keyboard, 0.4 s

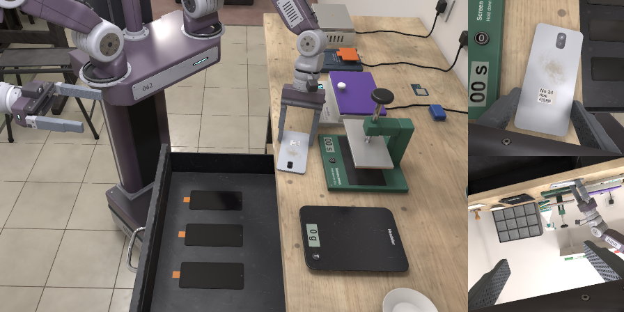R -315 594 737, 99 7 -11, 11 3 99, 110. L 190 777 856, -8 93 -35, -98 0 22, 75. Camera 946, 2 70 71, 100 -2 0

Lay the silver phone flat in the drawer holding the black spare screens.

R> d1 L> a2 r30 w8 x10
